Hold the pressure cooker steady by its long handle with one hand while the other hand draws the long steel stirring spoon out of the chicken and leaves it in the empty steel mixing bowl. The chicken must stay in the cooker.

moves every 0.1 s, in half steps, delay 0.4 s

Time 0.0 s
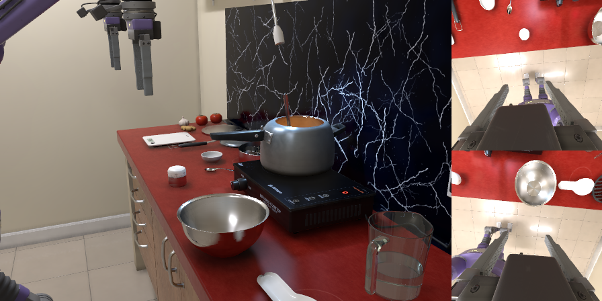C517 R457538479500600500535500406080e365513485 L416535580500600500535500406080e324510572

hold
R500494500e500492500 L500492500e500494500
R502476501e498474501 L502476501e498476501
R504458501e495452503 L504460501e494454500
R504452501501500498500e488438505 L503452503501500498500e489442501
R503454503e484436506 L503454503e487440501
R498464499500500500500e482438506 L498464499e485442502
R496480499499500502500e484452506 L497482497499500502500e485456500
R497500497 L499500498
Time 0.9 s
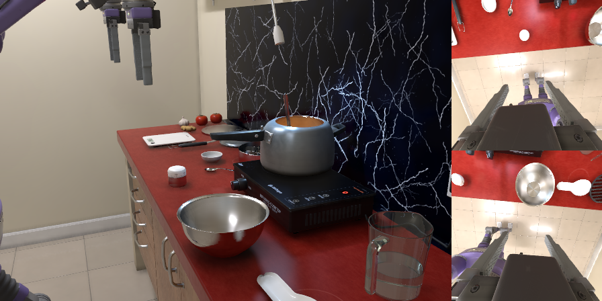C517 R457531479500600500535500406080e365509485 L416528580501600500535500406080e325505572

hold
L494498498
hold
hold
R526508525501504496460 L525522492502500494480
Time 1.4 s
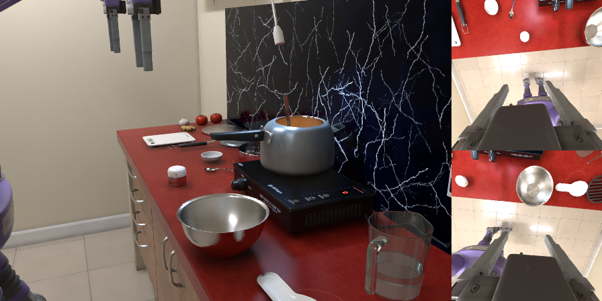C517 R457526479500600500535500406080e360495487 L417523581500600500535500406080e320493572

R546518547504508491500 L543544478505500487500
R556524562506514485500 L556560469510500478500
R565526568507518479500 L560564466511500472500
R570526574510520478500 L562564469510500468500
R570526574510522476500 L561560470511500466500
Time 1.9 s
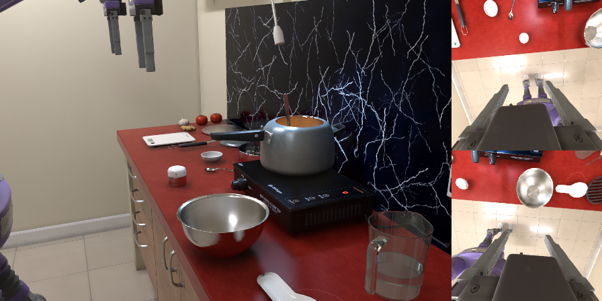C517 R460526482502600501534500406072e361496487 L419526579503600501535500406075e320493572

R567526569511524474500 L559554472513500466500
R562524564511524474500 L556550473513500466500
R561520559511522474500 L554548475513500466500
R559520559511522474500 L554548477513500466500
R559520559511522474500 L553546479513500466500
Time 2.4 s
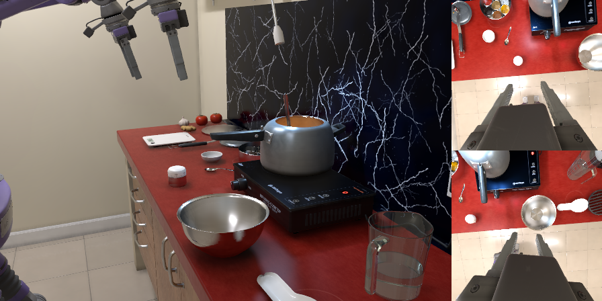C517 R477534500522597506516502401040e364497490 L435542571530595512536500407060e314492571

R558520556511522474500 L551546478511500466500
R556520554511522474500 L552544476511500466500
R556520554511522474500 L552544476513500466500
R558520554511524474500 L554544477512500468500
R560520555511524474500 L555546477512500468500
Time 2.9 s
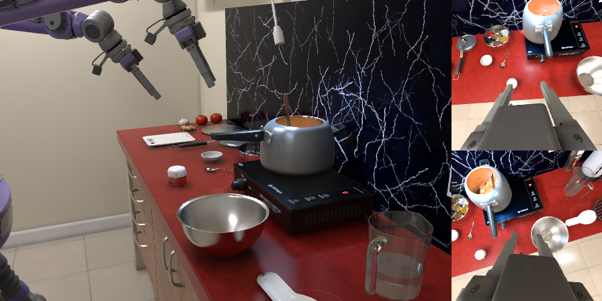C517 R493540516545589508497510401040e364497492 L450555564557579522536500407060e312492571

R560520557511522474500 L560548476513500466500
R562522557510522476500 L562550475513500466500
R565524558510522476500 L567552474512500468500
R569526561511522474500 L571554475512500470500
R573528562510522476500 L568546485508502475500
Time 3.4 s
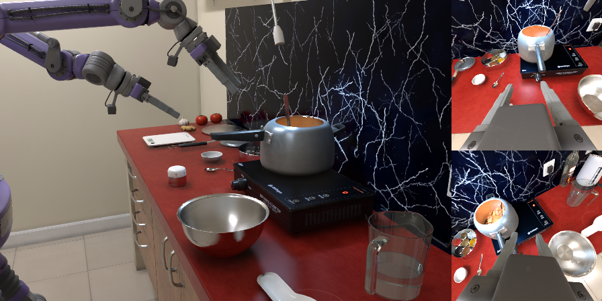C517 R509545531566575504480523405040e368499496 L464568558578555530536500407060e323494568

R573528560510520478500 L559534495506500483500
R566528550508516484500 L535518499504500491500
R553524534505512487500
R531514516
R509504506
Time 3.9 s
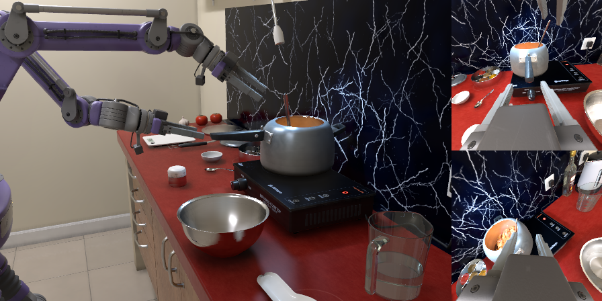C517 R527552547581558495468537413040e380507506 L482581552590529534535500407060e347504559

hold
hold
R511506499 L522502510
R521512497 L545504518
R528518497 L564506523
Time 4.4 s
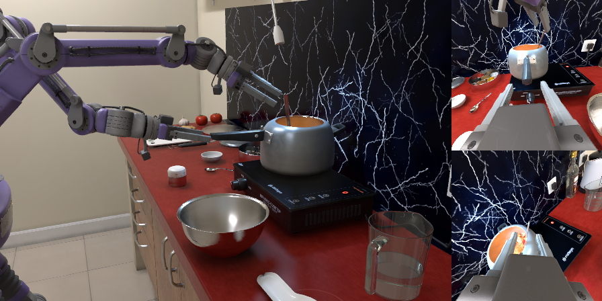C517 R537556553585552491465543417040e390518513 L485582552590526534536500407060e352508557

R530518497 L570506526
R530518497 L566506525
R528516497498500499500 L557506521
R523514498 L545504516
R519512497 L534504511500502500460
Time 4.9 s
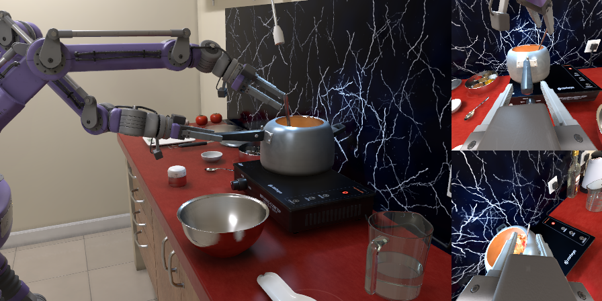C517 R541559553585552491465543417040e393521514 L495583556590526535536500407060e357511558

R517510498 L519502507500500500460
R513508499 L506500502500500500460
R508506500 L501500498500500500460
L498500499500500500460
R500500500
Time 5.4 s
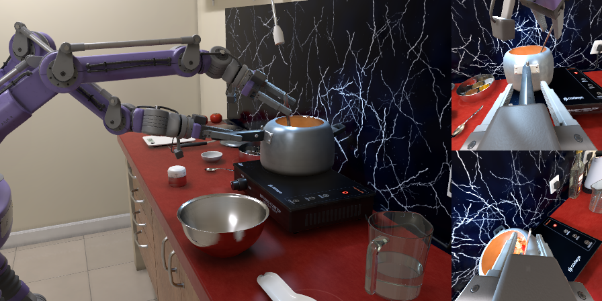C517 R547563552585552490465542416040e399529515 L507584561590526534535500406060e365518559

R498500499500500500460
hold
R500498500
hold
hold
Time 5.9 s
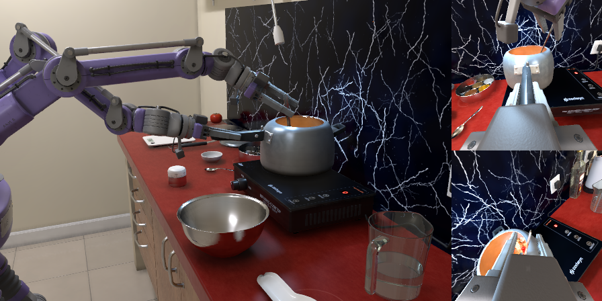C517 R549564552585552491465542416040e401532515 L508584561590526534535500406026e365519559

hold
hold
hold
hold
R499484496501500502500
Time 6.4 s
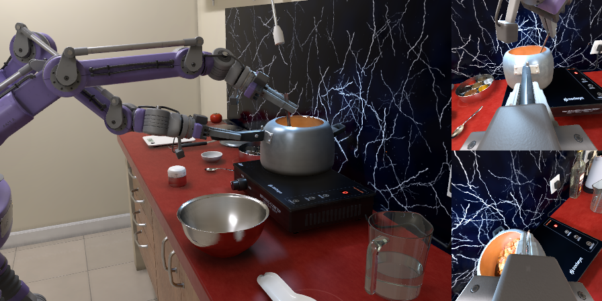C517 R549564552585552491465542416002e401532515 L508584561590526534535500406025e365519559

R499466487506502502500
R499460473515506504500
R499462465526510505500
R498474460530512506500
R497486462531512506500
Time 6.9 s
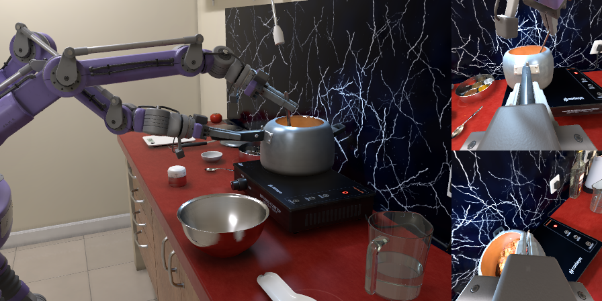C517 R549561551584553491464542417002e401532515 L508584561590526534535500406025e365519559

R496498466531512506500
R495502470531512506500
R495508472531512506500
R492514473533512509500
R490518477533512509500
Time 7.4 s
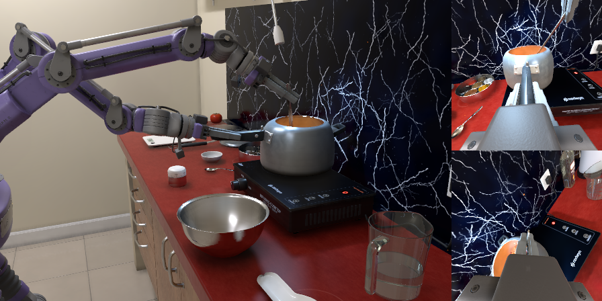C517 R548555542581559497455559433002e401529510 L508584561590526534535500406025e365519559

R489520481531512508500
R488524482531512508500
R487526486531512506500
R485528488531512506500
R484528492529512508500
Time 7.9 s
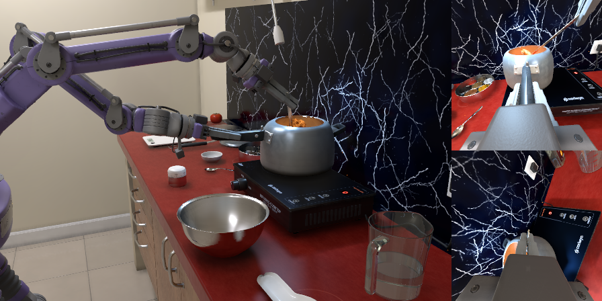C517 R546558535577563506444572458002e398523504 L508584561590526534535500406025e365519559

R491518496519508505500
hold
hold
hold
hold
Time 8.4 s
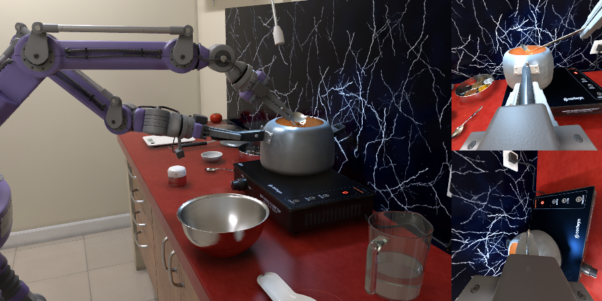C517 R543565532574565515436576485002e395518500 L508584561590526534535500406025e365519559

hold
hold
hold
hold
hold
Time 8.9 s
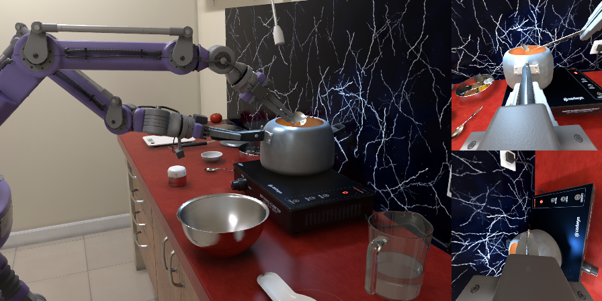C517 R543565532574565516436576487002e395518500 L508584561590526534535500406025e365519559

hold
hold
R493474488499498498500
R487448472497494495500
R473446444496490493500
R462458422494488490500
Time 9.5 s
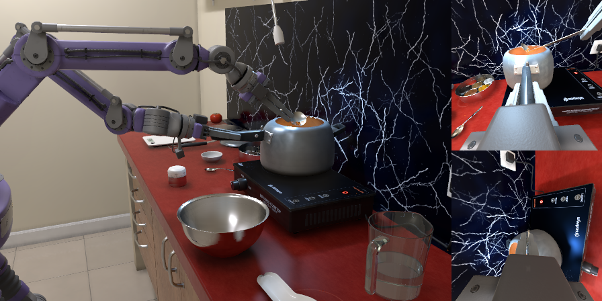C517 R543565532574565516436576486002e395518500 L508584561590526534535500406025e365519559

R455474410492488490500
R454486406491486487500
R455494404489482487500
R455500404488480484500
R456508406486480484500
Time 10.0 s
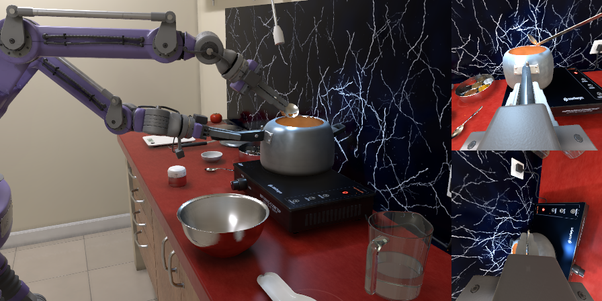C517 R536555518577561519442579478002e387510495 L508584561590526534535500406025e365519559

R456512406486480484500
R456518408486478482500
R456524408484478481500
R455530412484478481500
R456538416486478482500
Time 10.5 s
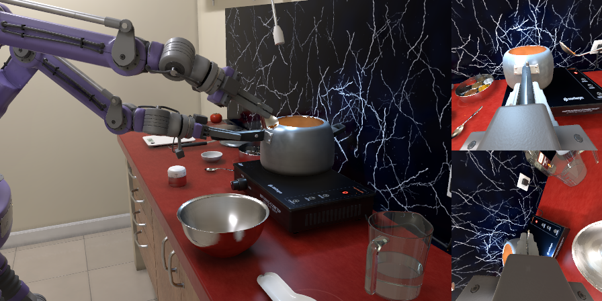C517 R524555493581553526458582461002e373501487 L508584561590526534535500406025e365519559

R457548421486478484500
R457558425485480486500
R461570436489482487500
R468580448491484487500
R480580466492488492500
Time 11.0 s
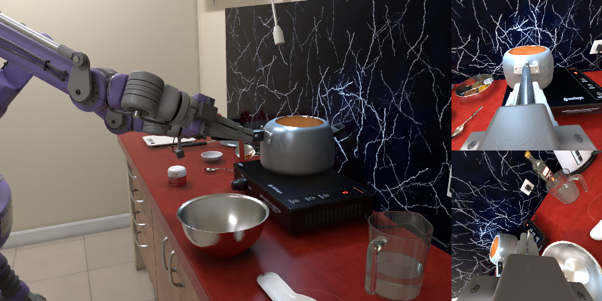C517 R512563469583543536482581444002e369499480 L508584561590526534535500406025e365519559

R490570483495492495500
R497542497
R498514499
hold
hold
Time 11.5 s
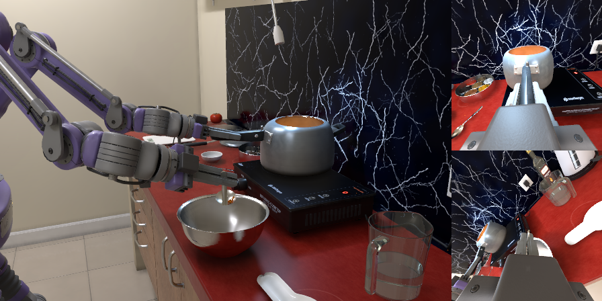C517 R504582455581538544500576435002e378505470 L508584561590526534535500406025e365519559

R500500500500500500500
hold
R500504500
R500522500500500500500
R500542500
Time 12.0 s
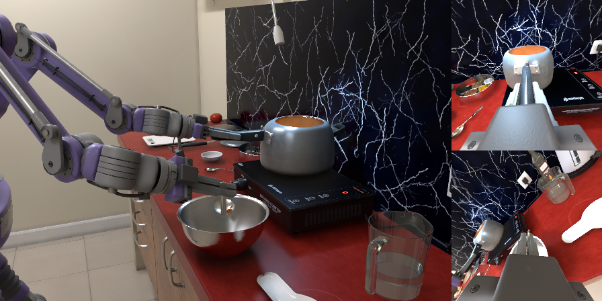C517 R503586455581537545501576435002e380507468 L508584561590526534535500406025e365519559

R500554500
R500558500
R500552500
R500542500
R500530500
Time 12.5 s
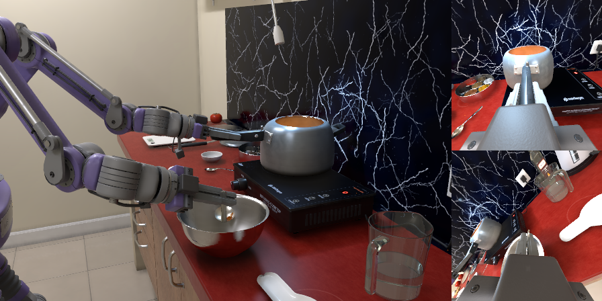C517 R503592455581537545501576435002e383509467 L508584561590526534535500406025e365519559

R500522500
R499512502
hold
hold
hold
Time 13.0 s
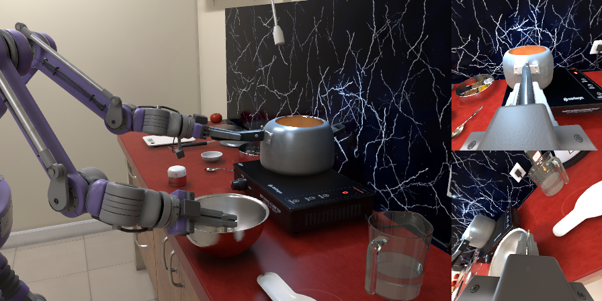C517 R504604455581537545501576435002e389515464 L508584561590526534535500406025e365519559

hold
R498500499500500500532 L500500500500498500532
hold
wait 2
L500500500
hold
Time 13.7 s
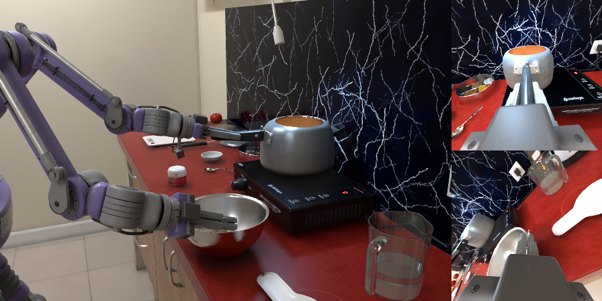C517 R504605455581538545501575434006e390516463 L508584561590526534535500406025e365519559

R493496496 L494492498
R473486485 L483474494
R451472473 L468454490
R437458465 L456440487
R433448464 L450432485
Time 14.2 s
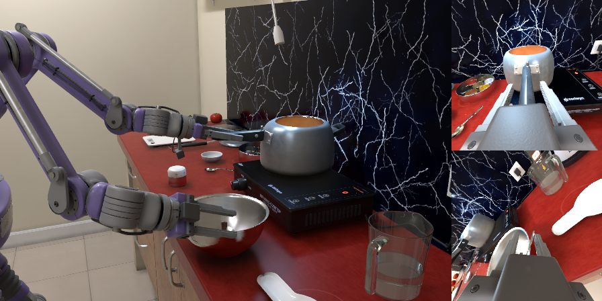C517 R503605455581538545501576434034e390516463 L508584561590526534536500407057e365519559

R437440465 L451430483
R445438471 L455434484
R458440477 L460444486
R473452485 L470458488
R487474493 L485478496
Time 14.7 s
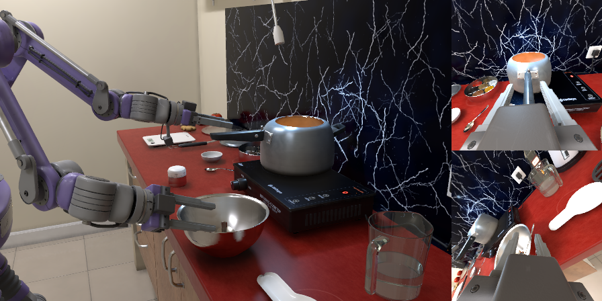C517 R491596448581538544501576434034e381509463 L499572558590526534536500407057e355510560

hold
hold
hold
hold
L500500500
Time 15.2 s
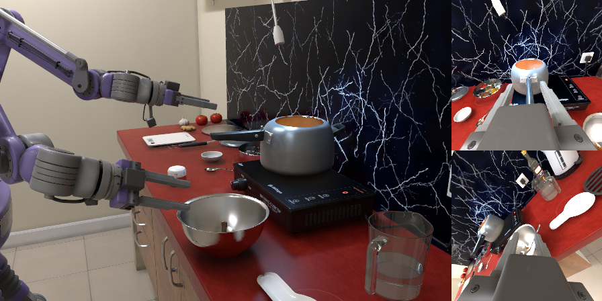C517 R481583443581538544501575434034e369501467 L489559555590526534536500407057e344502561

hold
hold
hold
hold
hold
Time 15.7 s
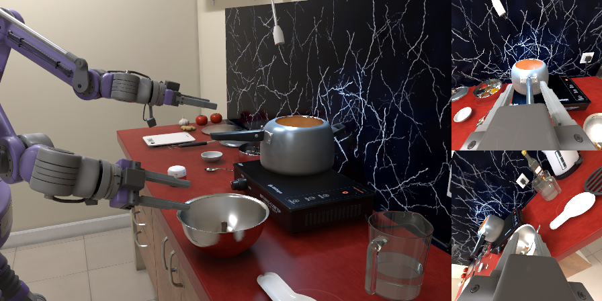C517 R481583443581538545501575434034e369501467 L490559555590526534536500407057e344502561

hold
hold
hold
hold
hold
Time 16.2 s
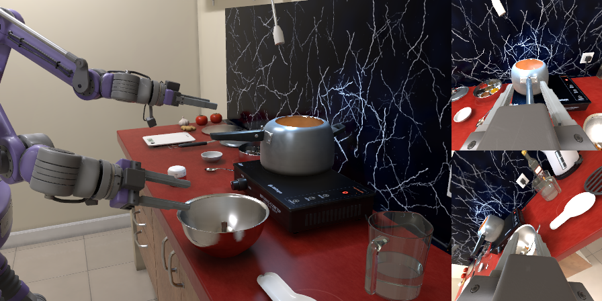C517 R481583443581538545501576434034e370501467 L490559555590526534536500407057e344502561

done
